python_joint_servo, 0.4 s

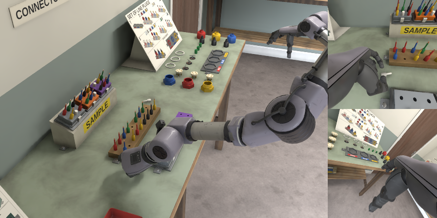R joints 0 -10 110 -11 -60 2, 514 -233 142, 23 0 -97, 97 -10 23, 96, tips 15 -12 123, 26 105 124, 5 106 125, -16 106 122, -40 102 103. L joints -6 46 67 56 -27 43, 425 640 23, 36 -39 -85, -60 -79 11, 11, tips 15 -28 108, 23 -65 110, 5 -43 74, -11 -40 66, -27 -38 59. Torso joints 547. Base. Camera -255 1095 786, 64 -53 -56, -64 -77 0
right.servo_j([0.000, -0.179, 1.921, -0.199, -1.040, 0.040])
right.gripper.move(0.096)
right.move_thumb(0.015, -0.012, 0.123)
right.move_index(0.026, 0.105, 0.124)
right.move_middle(0.005, 0.106, 0.125)
right.move_ring(-0.016, 0.106, 0.122)
right.move_little(-0.040, 0.102, 0.103)
left.servo_j([-0.106, 0.810, 1.161, 0.979, -0.464, 0.754])
left.gripper.move(0.011)
left.move_thumb(0.015, -0.028, 0.108)
left.move_index(0.023, -0.065, 0.110)
left.move_middle(0.005, -0.043, 0.074)
left.move_ring(-0.011, -0.040, 0.066)
left.move_little(-0.027, -0.038, 0.059)
torso.move(0.547)
base.move(0.000, 0.000, 0.000)

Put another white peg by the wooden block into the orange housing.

right.servo_j([0.001, -0.178, 1.921, -0.197, -1.041, 0.040])
left.servo_j([-0.095, 0.790, 1.147, 0.924, -0.456, 0.805])
left.move_index(0.022, -0.065, 0.109)
left.move_ring(-0.012, -0.041, 0.065)
